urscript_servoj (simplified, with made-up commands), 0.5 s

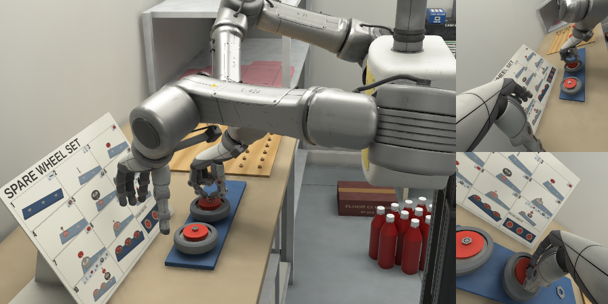R joints 112 17 -102 104 -110 74 -54, 490 94 69, 0 1 -100, 99 -17 -1, 0, tips 18 39 122, 19 62 124, 7 47 76, -11 43 68. L joints 57 111 -51 121 124 -51 -23, 501 444 231, 0 0 -100, -71 70 0, 104, tips 9 10 133, 25 -112 135, 6 -113 135, -11 -113 131. Torso joints 657. Base. Camera 186 1227 708, 20 -89 -41, -98 -20 -4
right: servoj([1.9616, 0.3051, -1.7751, 1.8212, -1.9118, 1.2988, -0.9467])
right: rq_move(255)
right: set_thumb([0.018, 0.039, 0.122])
right: set_index([0.019, 0.062, 0.124])
right: set_middle([0.007, 0.047, 0.076])
right: set_ring([-0.011, 0.043, 0.068])
left: servoj([0.9902, 1.9448, -0.8916, 2.1056, 2.1557, -0.8821, -0.3950])
left: rq_move(0)
left: set_thumb([0.009, 0.010, 0.133])
left: set_index([0.025, -0.112, 0.135])
left: set_middle([0.006, -0.113, 0.135])
left: set_ring([-0.011, -0.113, 0.131])
set_torso([0.657])
set_base([0.000, 0.000, 0.0000])

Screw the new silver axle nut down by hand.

right: servoj([1.8772, 0.1189, -1.7591, 1.3563, -1.4158, 1.7114, -0.3392])
right: set_thumb([0.019, 0.047, 0.120])
right: set_index([0.020, 0.056, 0.121])
right: set_middle([0.007, 0.047, 0.071])
right: set_ring([-0.011, 0.044, 0.063])
left: servoj([0.9910, 1.9440, -0.8906, 2.1073, 2.1540, -0.8822, -0.3917])
set_base([0.000, 0.000, -0.0002])
